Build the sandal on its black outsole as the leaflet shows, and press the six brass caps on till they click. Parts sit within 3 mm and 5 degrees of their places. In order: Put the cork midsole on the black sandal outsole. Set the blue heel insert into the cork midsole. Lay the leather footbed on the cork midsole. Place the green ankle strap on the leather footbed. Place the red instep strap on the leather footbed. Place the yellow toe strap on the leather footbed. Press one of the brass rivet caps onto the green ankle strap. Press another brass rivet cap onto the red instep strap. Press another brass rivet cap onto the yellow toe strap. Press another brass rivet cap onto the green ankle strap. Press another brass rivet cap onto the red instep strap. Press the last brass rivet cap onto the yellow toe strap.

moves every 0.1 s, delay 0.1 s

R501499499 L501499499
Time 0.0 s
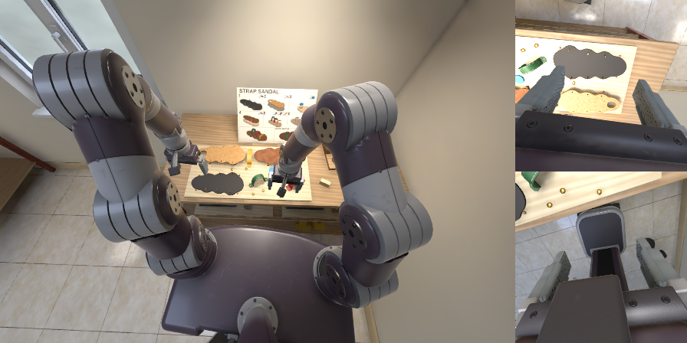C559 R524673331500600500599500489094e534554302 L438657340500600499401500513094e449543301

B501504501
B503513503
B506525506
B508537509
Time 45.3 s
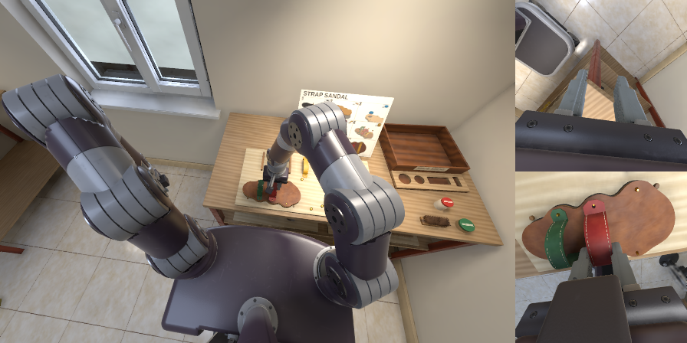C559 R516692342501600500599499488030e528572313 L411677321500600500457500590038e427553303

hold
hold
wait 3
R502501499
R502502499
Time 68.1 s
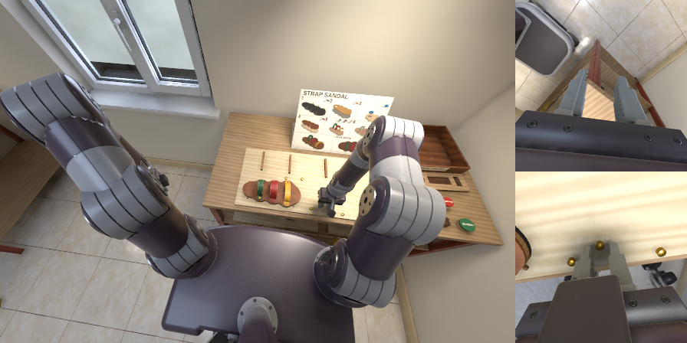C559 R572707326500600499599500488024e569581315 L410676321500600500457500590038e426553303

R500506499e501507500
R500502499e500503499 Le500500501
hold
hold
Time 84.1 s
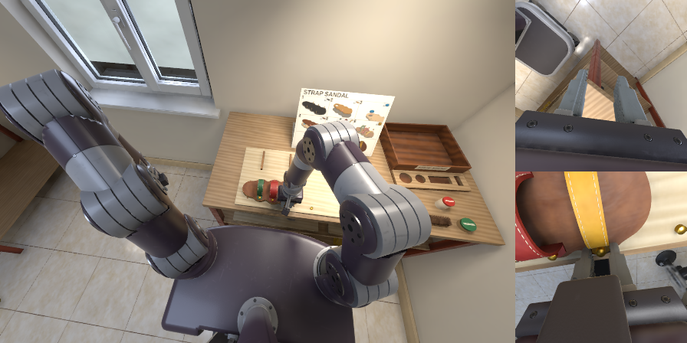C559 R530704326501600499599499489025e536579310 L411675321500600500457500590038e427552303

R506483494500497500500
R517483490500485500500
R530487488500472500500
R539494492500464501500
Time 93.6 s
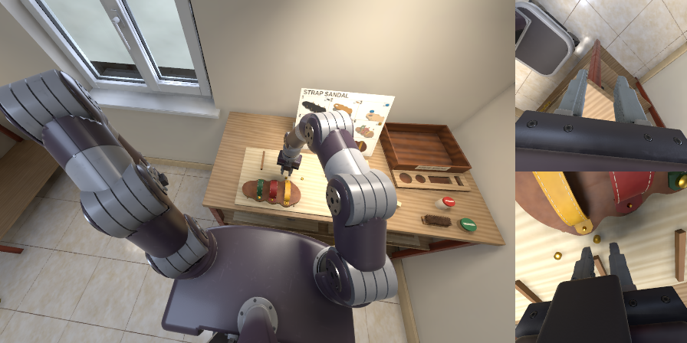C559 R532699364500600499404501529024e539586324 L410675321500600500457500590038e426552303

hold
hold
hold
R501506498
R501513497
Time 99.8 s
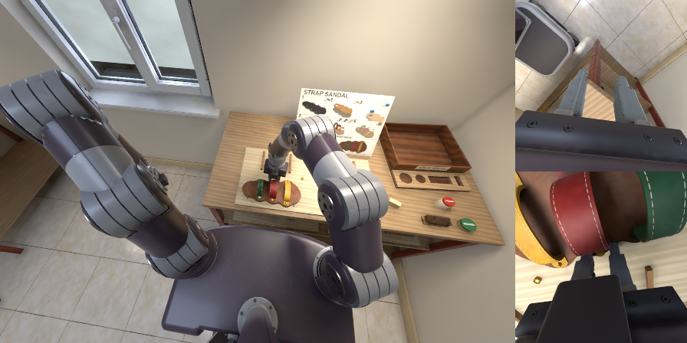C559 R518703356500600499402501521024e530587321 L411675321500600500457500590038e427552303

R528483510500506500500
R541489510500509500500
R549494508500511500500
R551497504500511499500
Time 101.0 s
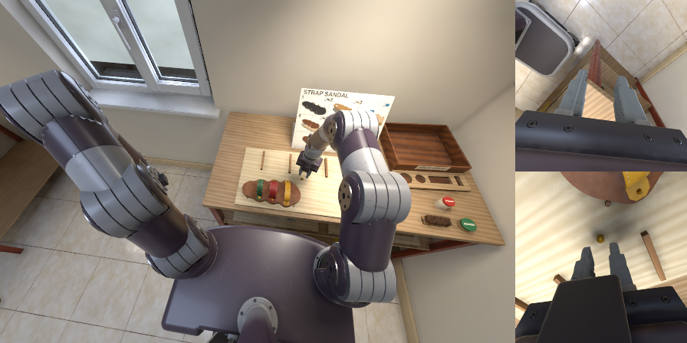C559 R553700363500600499411501545024e553585324 L410675321500600500457500590038e426552303

hold
R500507499
R500514499
R501516499
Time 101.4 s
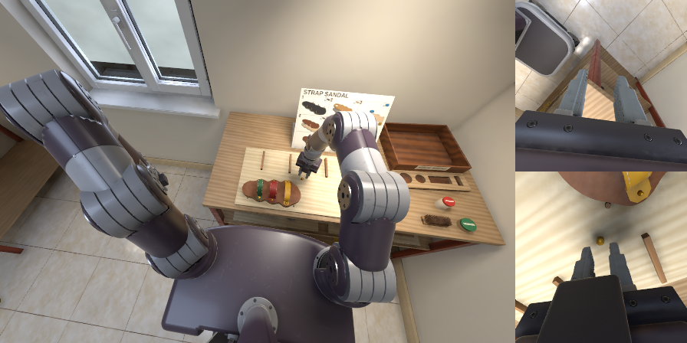C559 R553702363501600499411501545024e552586325 L411675321500600500457500590038e426552303

R501515499
R501511499
R500506499
R500502498
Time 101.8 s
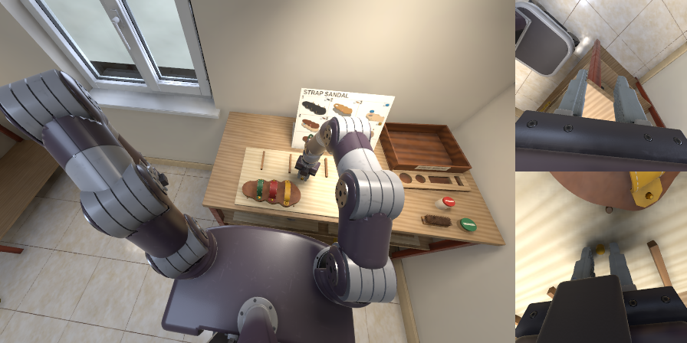C559 R553708363501600499411501545024e552592326 L411675321500600500457500590038e426552303

hold
R501499499
R501499499500500500476
hold
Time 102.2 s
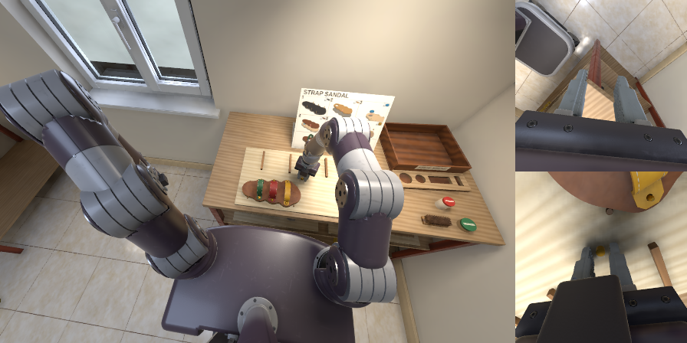C559 R553708363501600499411501545024e552592327 L411675321500600500457500590038e426552303

hold
hold
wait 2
R498489498
R492479497500499500500
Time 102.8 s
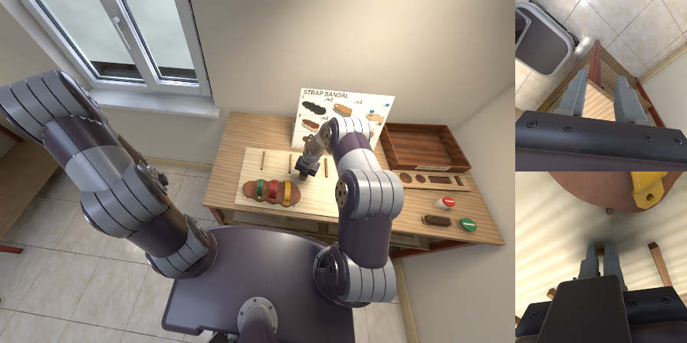C559 R553708362501600499411501545011e552592326 L411675321500600500457500590038e426552303

R480477494500493500500
R470480490500487501500
R467487488500485501500
R469495489499486501500
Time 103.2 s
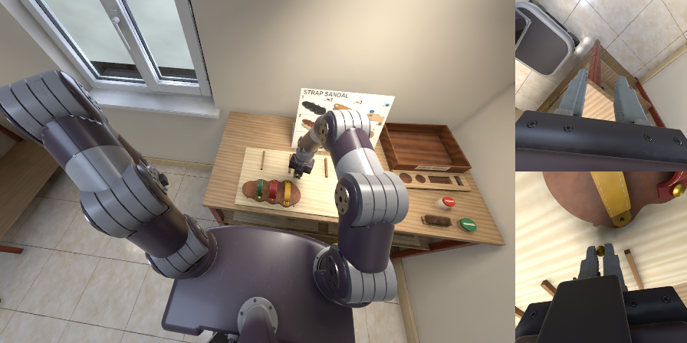C559 R543699360501600500405501533011e547583323 L411675321500600500457500590038e426552303

R477501492499491501500
R485504494500495501500
R493503496
hold
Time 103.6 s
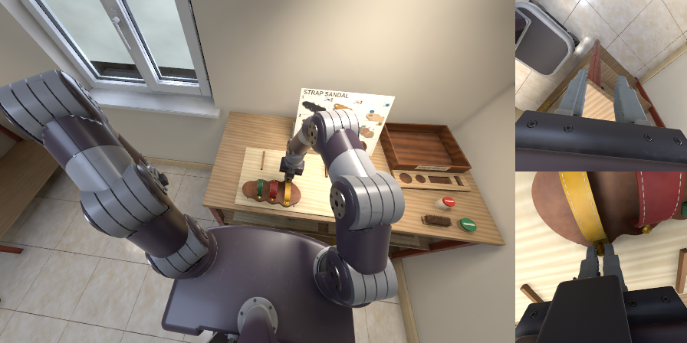C559 R534700356500600499402500521011e540582322 L411675321500600500457500590038e427552303

R501500499500500500500
hold
hold
R501500499
R501502499
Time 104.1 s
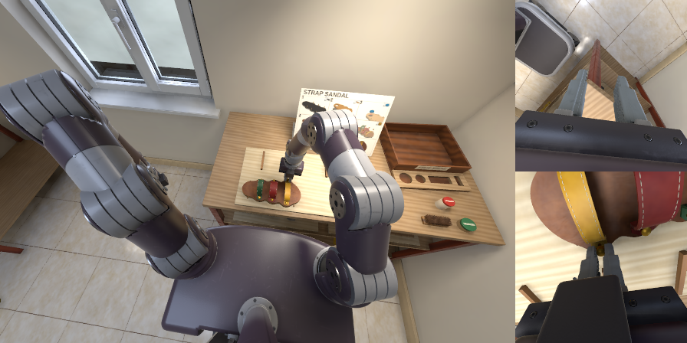C559 R533700356500600499402500521011e540583322 L411675321500600500457500590038e426552303

R501503499
R501502499
R501502499
R501502499
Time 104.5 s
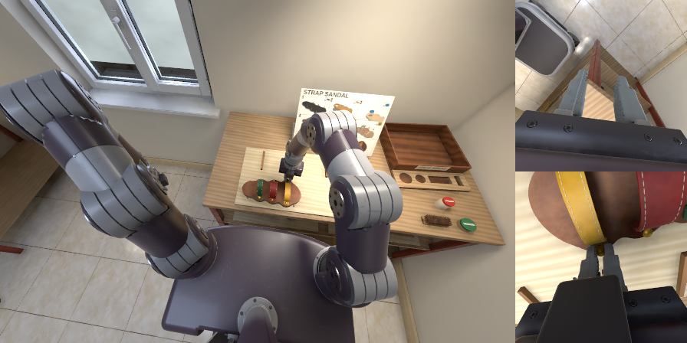C559 R533701356500600499402500521011e540584322 L411675321500600500457500590038e426552303

R501502499
R501502499
hold
hold
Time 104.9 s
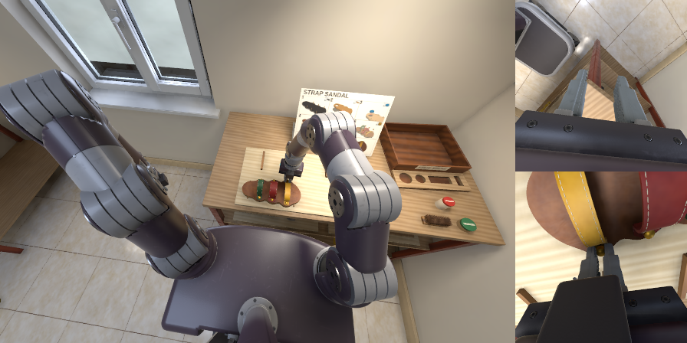C559 R534702356500600499402500521011e540585323 L411675321500600500457500590038e426552303

R500501499
R500503499
R501505498
R501506498
R500506499
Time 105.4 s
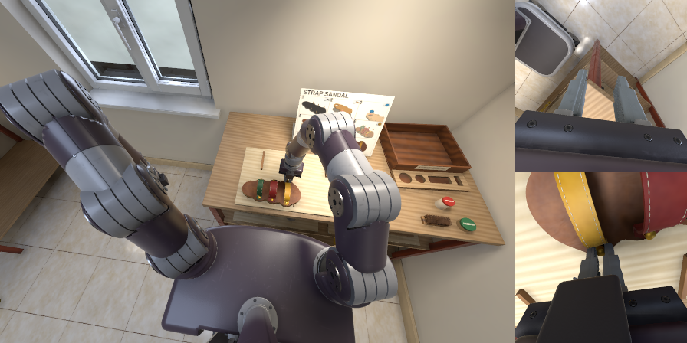C559 R534703357500600500402500521011e540585323 L411675322500600500457500590038e426552303

hold
R500503499
R500501499
R500498499
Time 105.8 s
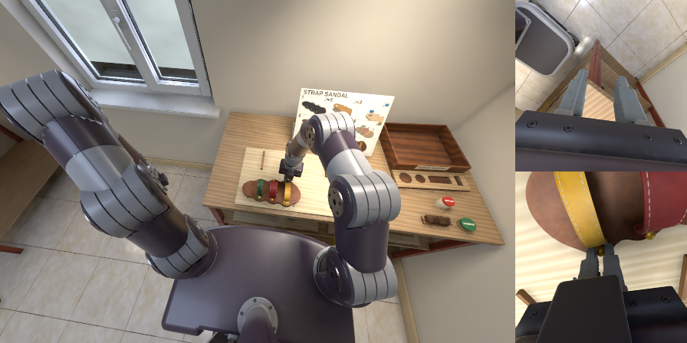C559 R534703356500600499402501521011e540585323 L411675321500600500457500590038e426552303

R500496499
R500495499
hold
hold
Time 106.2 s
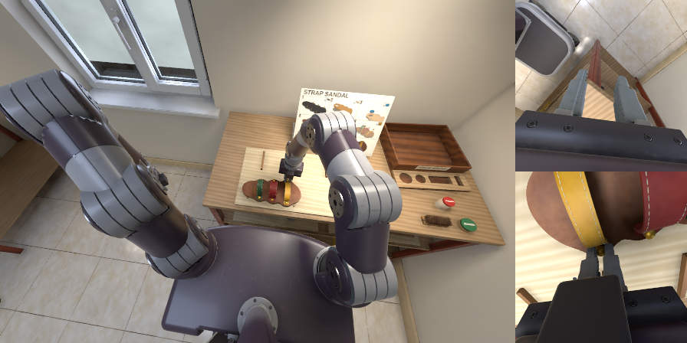C559 R533702356500600500402501521011e540584322 L411675321500600500457500590038e426552303

hold
R501501499
R501503499500500500513
hold
hold
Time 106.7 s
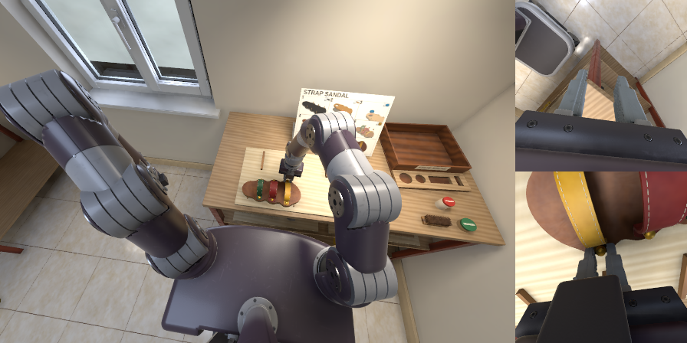C559 R534703356500600499402501521024e540585323 L411675321500600500457500590038e426552303

R501500498
hold
hold
hold
R500491499
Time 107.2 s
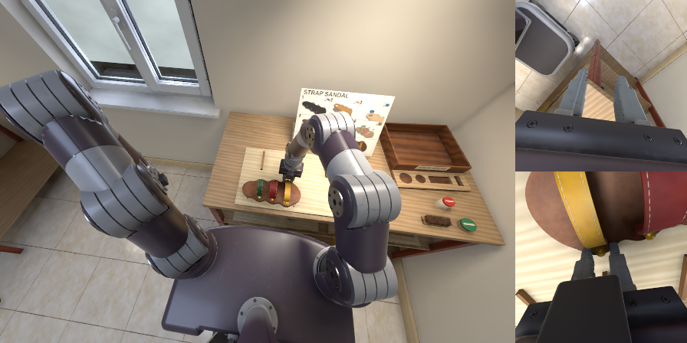C559 R534703356501600500402501521024e540585323 L411675321500600500457500590038e426552303

R501482499
R503472500
R506466501500500500531
R512463502
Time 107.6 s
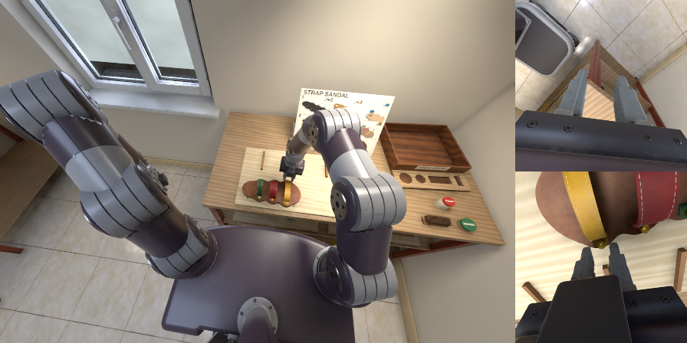C559 R534696356501600500402501521024e540579320 L411675321500600500457500590038e427552303

R519463504500500500540
R523467506500500500525
R523473506499500500525
R517482504
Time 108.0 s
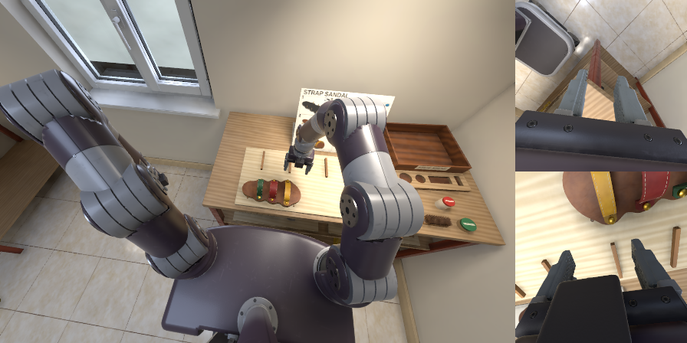C559 R541680358500600500402500521081e546569315 L411675321500600500457500590038e426552303

R511491502
R506496501
hold
R501499499
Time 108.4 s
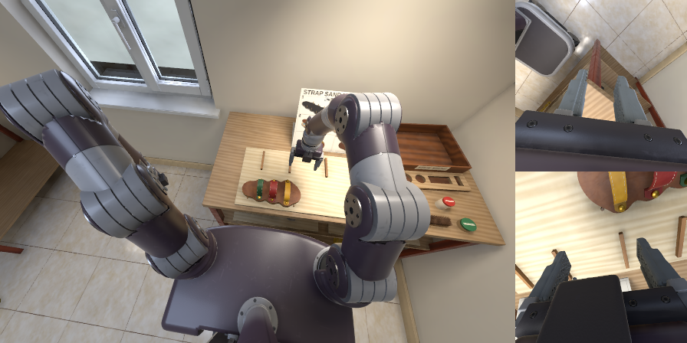C559 R546675360500600499402501521094e549566314 L411675321500600500457500590038e426552303

hold
hold
hold
hold
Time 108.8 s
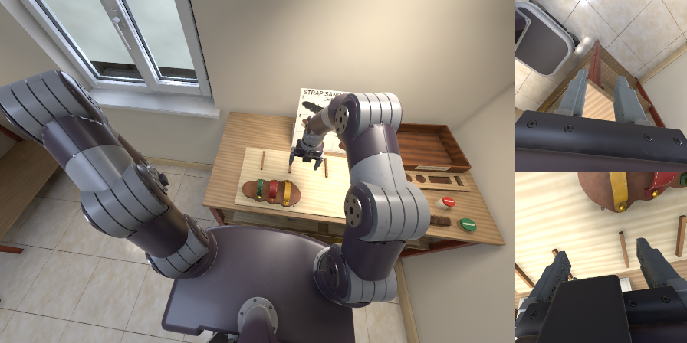C559 R546675360501600499402501521094e549566314 L411675321500600500457500590038e426552303

hold
hold
hold
hold
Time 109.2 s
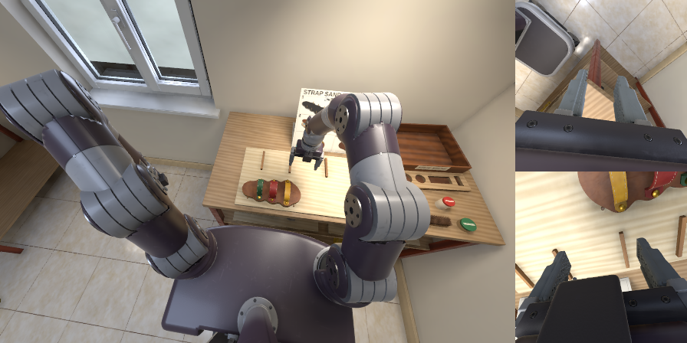C559 R546675360501600499402501521094e549566314 L411675321500600500457500590038e426552303

done
